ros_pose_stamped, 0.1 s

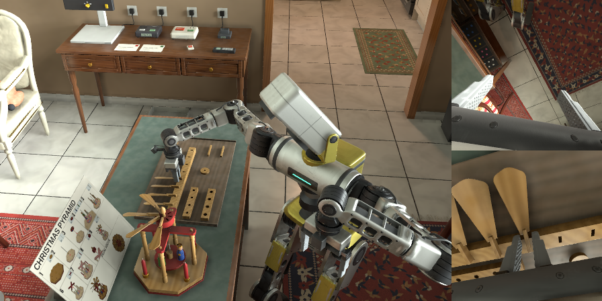R 171 -602 849, -4 5 -100, -79 -61 0, 19. L 311 230 1150, 0 0 -100, 0 100 0, 110. Base. Camera 1022 627 2097, -54 -59 -60, -72 69 -2
right_pose: {position: {x: 0.1712, y: -0.6018, z: 0.8487}, orientation: {x: -0.898, y: 0.439, z: 0.032, w: 0.014}}
right_gripper: {position: 0.0188}
left_pose: {position: {x: 0.3107, y: 0.2297, z: 1.1502}, orientation: {x: 0.000, y: 1.000, z: 0.000, w: 0.000}}
left_gripper: {position: 0.1100}
base: {forward: 0.0000, left: 0.0000, turn_left: 0.000}

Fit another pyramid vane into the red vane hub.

right_pose: {position: {x: 0.1710, y: -0.6017, z: 0.8486}, orientation: {x: -0.898, y: 0.439, z: 0.026, w: 0.015}}
right_gripper: {position: 0.0000}
